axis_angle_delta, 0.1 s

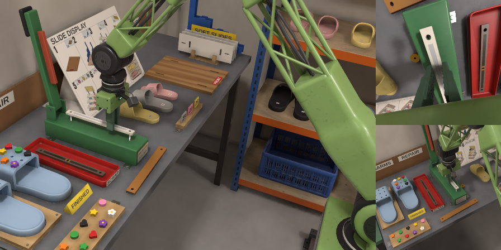R 839 -54 81, 0 0 -100, -1 100 0, 17. Camera 258 909 834, 28 -79 -54, -92 -39 10

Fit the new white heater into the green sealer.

position: 0.0 0.1 -0.2; rotation: 0.57 -0.77 0.28 0.1; gripper: 0.7
